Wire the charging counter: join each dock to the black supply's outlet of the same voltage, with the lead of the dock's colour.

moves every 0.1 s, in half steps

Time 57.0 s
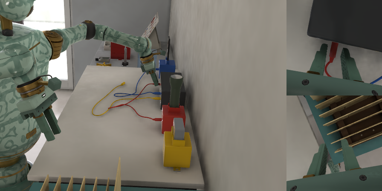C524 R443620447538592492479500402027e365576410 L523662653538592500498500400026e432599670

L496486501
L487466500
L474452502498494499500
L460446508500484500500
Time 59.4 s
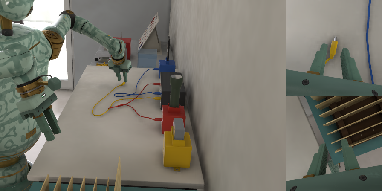C524 R443620447538592492479500402027e365576410 L479666669515593534592500460026e407588675

L500528500
L499518502
L499510502
hold
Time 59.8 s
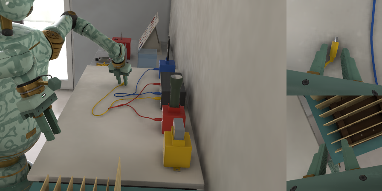C524 R443620447538592492479500402027e365576410 L479670669515593534592500460026e409589675

L500502500
L500500500500500500473
hold
hold
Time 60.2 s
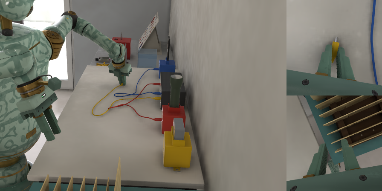C524 R443620447538592492479500402027e365576410 L479670669515593534592500460010e409589675

hold
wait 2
L498476499500504500500
L499450497500508500500
L500428487500514500500e471490499
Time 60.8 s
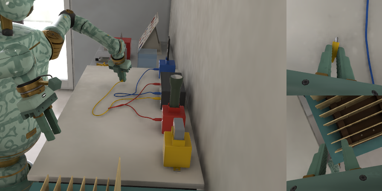C524 R443620447538592492479500402027e365576410 L479663669517593534590500456010e406587674

L506418468500520500500e479494500
L515436431500524500500e511500499
L520464397500524500500e545504497
L523488379500524500500e571516495
